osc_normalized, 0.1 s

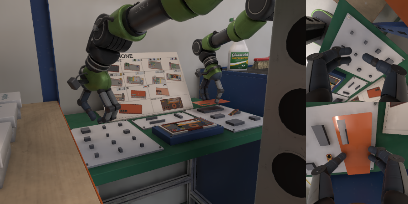R 462 -242 55, 1 0 -100, 100 0 1, 53, tips 0 -35 145, 12 35 146, -12 35 146. L 296 300 85, 0 0 -100, 87 49 0, 22, tips 0 20 130, 12 -19 131, -12 -19 131. Base. Camera -282 428 271, 87 -44 -23, -46 -89 -2

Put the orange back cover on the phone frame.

[-0.054, 0.077, 0.047, 0.007, -0.068, 0.000, 0.40, 0.000, 0.000, 0.000, 0.000, 0.000, 0.000, 0.000, 0.000, 0.000, 0.000, 0.000, 0.000, 0.000, 0.000, 0.000, 0.64, 0.000, 0.000, 0.000, 0.000, 0.000, 0.000, 0.000, 0.000, 0.000, 0.000, 0.000, 0.000]
